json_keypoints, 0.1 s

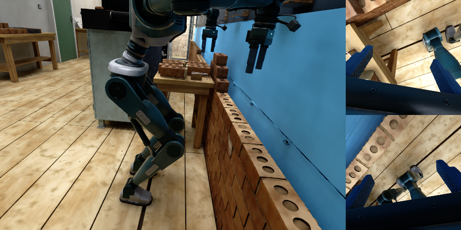R 402 -343 880, 0 0 -100, -54 -84 0, 110. L 320 281 872, 1 -1 -100, -60 -80 0, 102. Base. Camera 151 -1027 979, -1 92 -40, 100 5 7
{"right": {"points": [402.4, -342.6, 1000.2, 437.1, -287.9, 880.1, 366.8, -397.3, 880.4]}, "left": {"points": [318.0, 281.4, 991.5, 282.7, 231.9, 871.4, 356.3, 329.2, 871.6]}, "base": [0.0, 0.0, 0.000]}

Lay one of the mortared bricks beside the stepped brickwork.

{"right": {"points": [402.4, -342.6, 1000.2, 437.1, -288.0, 880.0, 366.8, -397.4, 880.4]}, "left": {"points": [291.8, 317.4, 986.5, 259.6, 266.5, 866.1, 326.2, 368.7, 866.9]}, "base": [-0.3, -0.1, 0.000]}
